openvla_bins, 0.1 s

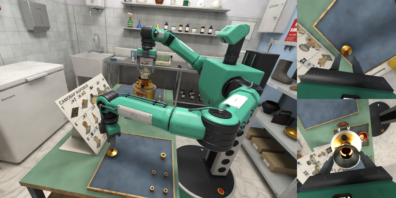R -18 -182 858, -8 89 44, 97 17 -17, 83. L -166 196 616, -8 89 44, 52 42 -74, 34. Base. Camera 541, 8 -89 -44

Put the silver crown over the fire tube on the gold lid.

128 128 129 128 128 128 170 128 127 130 128 128 128 80 128 128 128
